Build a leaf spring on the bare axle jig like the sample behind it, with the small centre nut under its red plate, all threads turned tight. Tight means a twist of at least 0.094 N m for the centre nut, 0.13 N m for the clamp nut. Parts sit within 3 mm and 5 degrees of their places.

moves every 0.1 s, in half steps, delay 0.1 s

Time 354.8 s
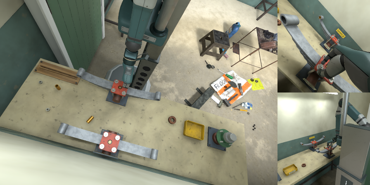C565 R522680336500600500485500401010t515529624i515564625m506544574e523539369

hold
hold
R500500502
hold
hold
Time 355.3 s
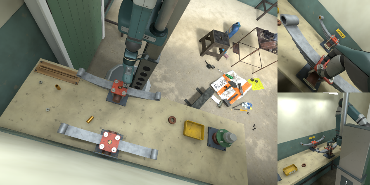C565 R522680336500600500485500401010t515529624i515564625m506544574e524539368

hold
R500484500
R494470498500502500500t500496500i499504500
R466464491500508500500
R434468481500518500500i500504500
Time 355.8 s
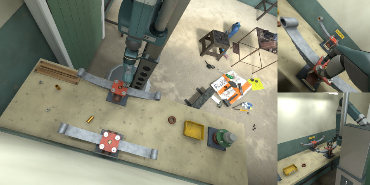C565 R522677336500600500484500401012t515528624i515565625m506544574e524537371

R407476472500522500500
R395484468500524500500i500501500
R391488468500524500500
R393488470500522500500
R391488470500522502500
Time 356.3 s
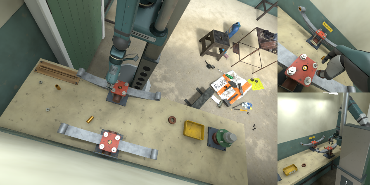C565 R501671329500600500466500406016t515525624i515569625m506544574e514533377

R391490472500520502500
R389494472500520502500
R391498470500518500500
R391500470500516500500
R393502470500516502500
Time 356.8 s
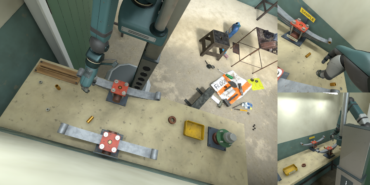C565 R473670320501600500450501413016t515525624i515569625m506544574e502536379

R393510472498514502500
R397522472498514502500
R404542474500512500500
R412558476500510500500
R418568477500508502500
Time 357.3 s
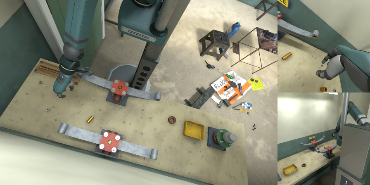C565 R447674312501600500439501421016t515525624i515569625m506544574e490548376

R420570477498508502500
R420572477498508502500
R420570477498508502500
R422570479498508502500
R428564479498506502500
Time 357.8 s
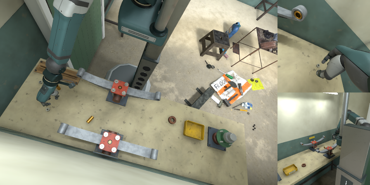C565 R426692306500600501434501425016t515525624i515569625m506544574e479571372

R446550485500504502500
R466532491
R484514494498502500500
R494504498
hold
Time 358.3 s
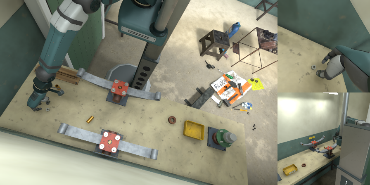C565 R414703303500600500431501428016t515525624i515569625m506544574e475589371

hold
hold
R506512496500498500500
R510524492
R512534490500498500500
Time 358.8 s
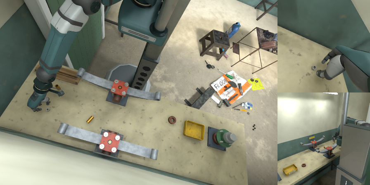C565 R414705302500600500431500428016t515525624i515569625m506544574e475590371

R510532492t500505500i500495500
R506528496500498500500
R502522498i500495500
R500512500t500504500i500495500
Ri500495500
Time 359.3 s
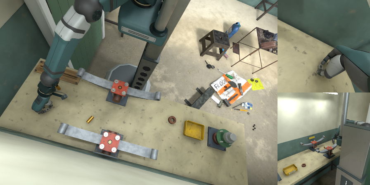C565 R416712301500600500432500427009t515530624i515564625m506544574e475598370

Rt500503500i500495500
Rt501500500i500498500
R500502500t501504499i501495498m500500499
Rt501507498i501494498m500500497
hold
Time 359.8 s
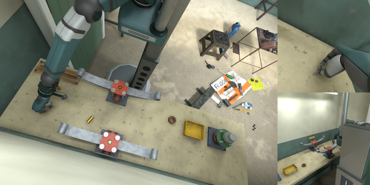C565 R416712300500600500432500427006t515531624i516560625m506544574e475598371

R502500502t500507498i501494498m500500497
R500492500m500500497
R502482500m500500497
R510460504
R526440510500498500500m500500497
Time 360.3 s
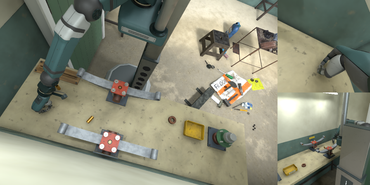C565 R416710301500600500432500427005t515532624i516560625m506544569e475596370

R554426517500494500500
R582422523500492500500
R597420528500490500500m500501498
R601424530502490500500
R605434530502488498500
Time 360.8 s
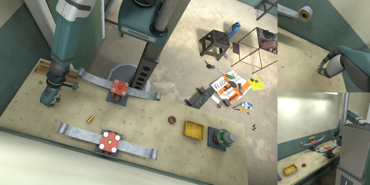C565 R433691306499600499436499423005t515532624i516560625m507545566e481570370

R613446530502488498500
R619466532500486498500
R623480534500484500500
R625488536502482498500
R627488534502482498500
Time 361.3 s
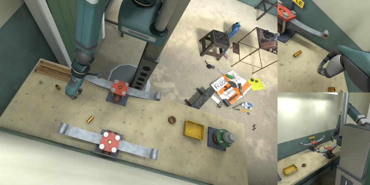C565 R462681315499600499446499416005t515532624i516560625m507545565e493549372

R625482534500480498500
R623474534500480500500
R619470532502478498500
R611472528502480498500
R584478520500484498500
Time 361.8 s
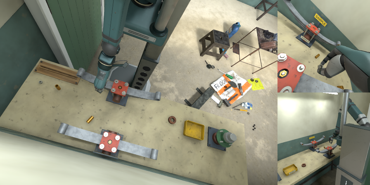C565 R492675324499600500462500407005t515532624i516560625m507545565e508538374

R556486513500488500500
R530494505
hold
hold
hold
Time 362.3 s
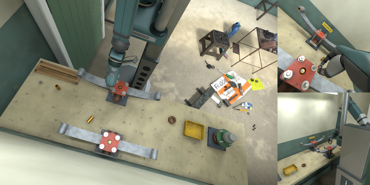C565 R502672326500600500469500405005t515532624i516560625m507545565e515534376

hold
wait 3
R506506500498500500500
R512514500496498500500
R512518498
R508516498498498500500
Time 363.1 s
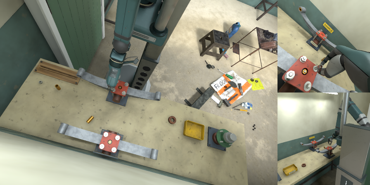C565 R504674326500600498470498405005t515532624i516560625m507545565e515535374

R502514500
R500514500498500500500
R500514500
R500512500
hold
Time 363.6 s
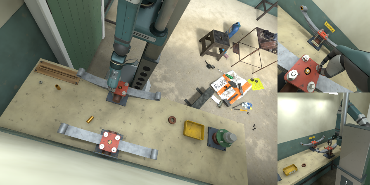C565 R505678326500600497470497405005t515532624i516560625m507545565e514539371

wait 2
Rt501505499i501495499
Rt500502500i500498500
Rt500499500i500501500
Rt500498500i500502500
Rt500498500
hold
Ri499501500m500500501
Ri499502500m500499505
Rm500500504
Rm500499506
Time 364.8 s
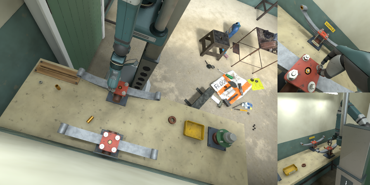C565 R505678326500600497470497405009t515530624i515564626m507544568e514540370

Rm500499504
R500506500504498500500m500499504
R498510498506498500500
R486508502504502500500
R476502504502506500500
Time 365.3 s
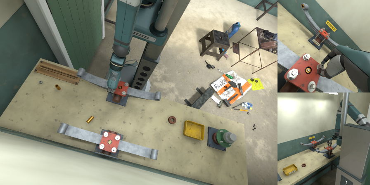C565 R504680326500600500471500404009t515530624i515564626m507543574e514540370

R478500496500506500500
R492500482500502500500
R520500476500494500500
R544498483500488500500t501499500
R544498509498490500500t505502500
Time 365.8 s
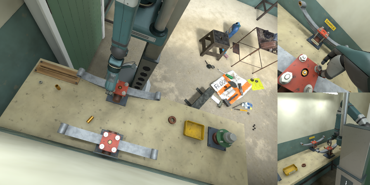C565 R503680323500600501471501404014t508525624i515564626m507543574e513541370

R527498532t508507500
R489500536500506500500
R456500525500512500500t500501500
R456502495502510500500
R475502468i500495499
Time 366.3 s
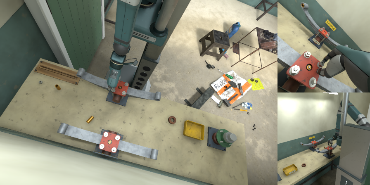C565 R503680328500600500469500405011t516530625i515567626m507543574e514540370

R513500462500494500500
R542498477500488500500
R544498507
R525498532t506507499
R487500538500506500500t503505499
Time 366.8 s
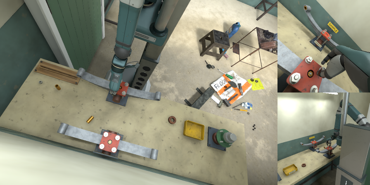C565 R508680325500600500473500404012t514527625i515564626m507543574e516541369

R456500525500512500500t501501500
R456502495500510500500i500498499
R475502468i501495499
R513500462500494500500
R542498475500488500500
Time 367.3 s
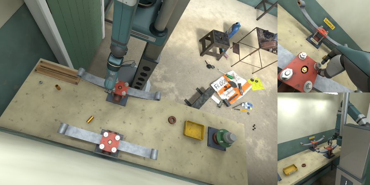C565 R501680324500600500468500405011t514528625i515565625m507543574e512541370

R544498507500490500500
R525498532t506507499
R487500538500506500500t502505499
R456500525498512500500t500501500
R456502495500510500500
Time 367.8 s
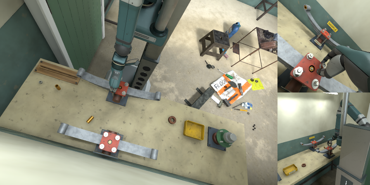C565 R506680328500600500471500404011t516530624i516569626m507543574e515540370

R475502468i499495499
R513498462500494500500
R544498475500488500500
R544498507500490500500
R525498532t506507499
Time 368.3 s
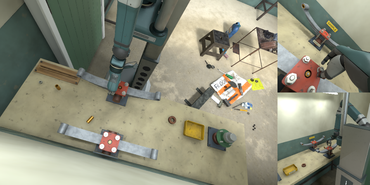C565 R506680323500600500473500404015t512524625i515564625m507543574e515541369

R487500538500506500500
R459500529500512500500t500501500
R462502517500510500500
Ri501494499
R496500504500502500500i501496499
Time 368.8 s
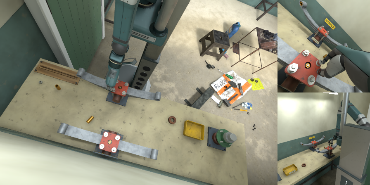C565 R502680329500600500468500405010t515529625i515566626m507543574e513540371

Ri500499500
R498500496
R492500478
R493500460500498500500
R517500460500492500500
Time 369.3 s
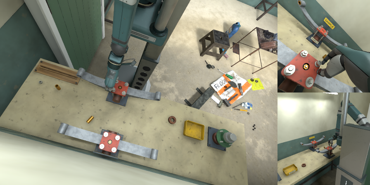C565 R501680327500600500468500405010t515529625i515564625m507543574e512540370

R544498475500488500500
R544498507498490500500t504503499
R527498532t507507499
R487500538500506500500
R456500525500512500500t501501500
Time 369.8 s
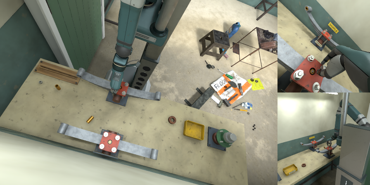C565 R508680327500600500473500404010t515529624i515564625m507543574e516540369

R456500495500510500500i500498499
R475500470t499500500
R513500462500494500500
R542500475502488500500
R544498507500490500500t504503500
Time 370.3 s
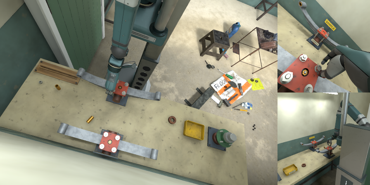C565 R504680323500600500471500404015t509524625i515564625m507543574e513541370

R525498532t507507499
R487500538500506500500
R456502525500514498500t501501500
R456502495t499500500
R475500468
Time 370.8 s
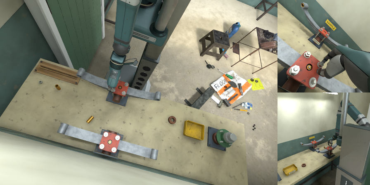C565 R503680328500600500468500405011t516529624i515568626m507543574e514540370

R513498462500494500500i500498500
R542500475500488500500
R544500507500490500500
R525500532t507507499
R487500538500506500500
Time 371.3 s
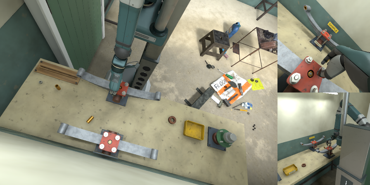C565 R508680325500600501473501404011t514527624i515564625m507543574e516541369

R456500525498512500500t501501500
R456500495500510500500
R475500468
R513500462500494500500t499500500
R542500477500488500500
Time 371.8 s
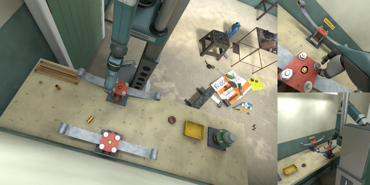C565 R501680324500600500468500405011t514528624i515564625m507543574e512541370

R544498507500490500500t504503500
R525498532t507507500
R487500538500506500500t503505500
R456500525500512500500t501501500
R456502493500510500500t499500500
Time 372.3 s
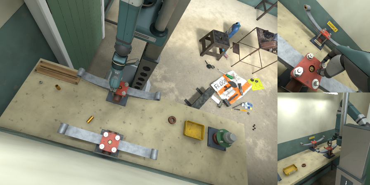C565 R506680328500600500471500404011t516530625i515569626m507543574e515540370

R473502468t499499500
R513500464500494500500
R544498477500488500500
R544498507500490500500
R525498532t507507499
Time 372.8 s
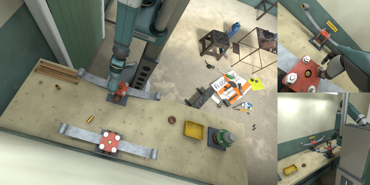C565 R506680323500600500473500404015t512524625i515564625m507543574e515541369

R487500538500506500500t503504499
R458500527498512500500t501501500
R462502517500510500500t499500500
hold
Ri500496499
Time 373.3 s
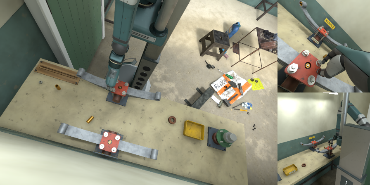C565 R502680329500600500468500405010t516529624i515566626m507543574e513540370

Ri500499500
R496500496
R492500478
R493498460
R517498460500494500500
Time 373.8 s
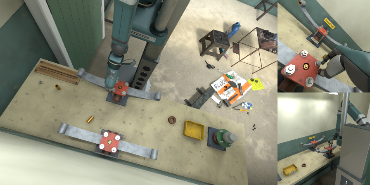C565 R501680327500600500468500405009t515529624i515564626m507543574e512540370

R542500475500488500500
R544500507
R527498532t507507499
R489500538500506500500
R458500525500512500500t501501500
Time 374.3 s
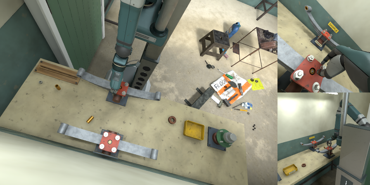C565 R508680327500600500473500404010t515529624i515564626m507543574e516540369

R456500495500510500500
R475500468
R513500462500494500500
R542500477500488500500
R544498507500490500500
